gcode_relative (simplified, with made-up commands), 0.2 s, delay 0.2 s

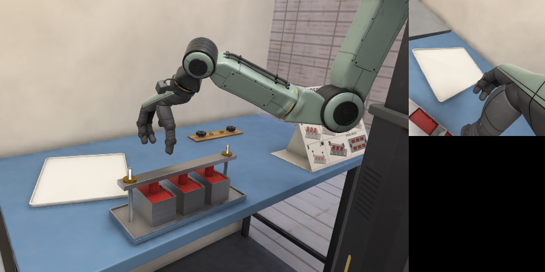R 200 509 157, 0 0 -100, 81 59 0, 68, tips 20 9 149, 31 100 150, 8 93 150, -13 49 80. Base. Camera -562 523 448, 93 -17 -33, -16 -99 6

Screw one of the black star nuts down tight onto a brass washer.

G91 G1 X44.4 Y-18.6 Z-8.2 A0.1 B0.0 C1.7 S49.1
M100 (thumb) 0.0 2.4 0.0
M100 (index) 0.0 -2.7 0.0
